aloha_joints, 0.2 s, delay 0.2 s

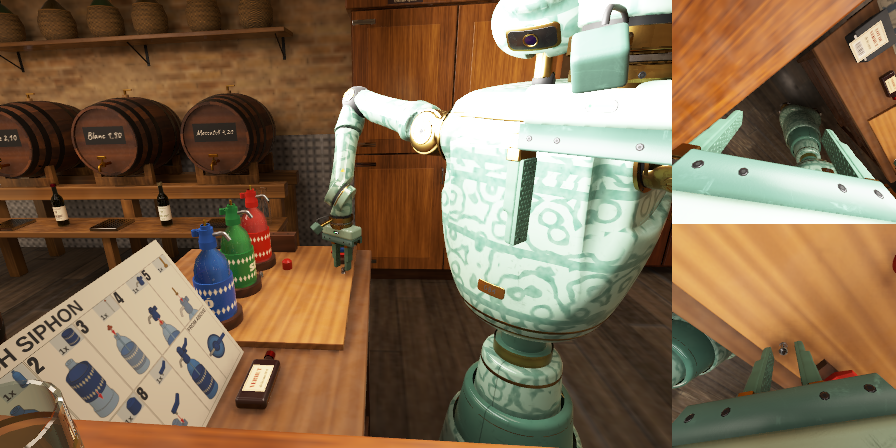R joints 15 107 -67 130 -131 43 17, 193 -456 48, 0 0 -100, 26 -96 0, 30. L joints 134 48 -109 94 157 -122 85, 465 281 409, 0 0 -100, 0 -100 0, 110. Torso joints 367. Base. Camera 775 401 531, -52 -79 -33, -83 56 -4
[2.342, 0.844, -1.910, 1.642, 2.747, -2.130, 1.490, 1.00, 0.267, 1.872, -1.163, 2.275, -2.278, 0.751, 0.290, 0.27, 0.367, 0.000, 0.000, 0.000]

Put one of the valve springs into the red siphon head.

[2.342, 0.844, -1.910, 1.642, 2.747, -2.130, 1.490, 1.00, 0.264, 1.864, -1.166, 2.270, -2.292, 0.750, 0.290, 0.00, 0.367, 0.000, 0.000, 0.000]
